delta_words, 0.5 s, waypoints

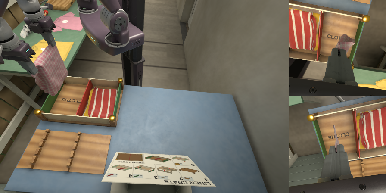R -440 439 596, 0 100 1, 100 0 -8, 2. L -450 441 407, 0 100 0, -100 0 7, 2. Base. Camera 1644, 5 83 55, 100 -6 0

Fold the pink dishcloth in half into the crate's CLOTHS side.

R left 1 tipaway 0 close 2 L left 1 tipaway 0 close 2 B500500500
